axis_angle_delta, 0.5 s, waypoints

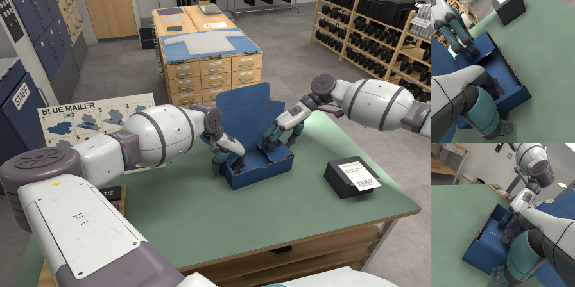R 784 -119 894, 3 23 -97, -17 96 22, 58, tips 21 17 154, 29 95 154, 6 96 154. L 746 97 850, 3 23 -97, -18 96 22, 44, tips 21 -26 153, 30 -90 154, 6 -90 155. Base. Camera 89 253 1535, 76 -14 -64, -21 -98 -3

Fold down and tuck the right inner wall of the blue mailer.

right position: 0.2 0.2 -0.5; rotation: -0.98 -0.17 -0.07 2.3; gripper: 4.8; thumb: 0.0 0.6 -0.1; index: 0.0 -0.3 0.0; middle: 0.0 -0.2 0.0
left position: -0.2 -0.1 -1.8; rotation: 0.97 0.20 -0.13 1.4; gripper: 5.9; thumb: 0.0 0.0 0.0; index: 0.2 -3.1 0.0; middle: 0.0 -0.1 0.0
base: 0.0 0.0 0.0
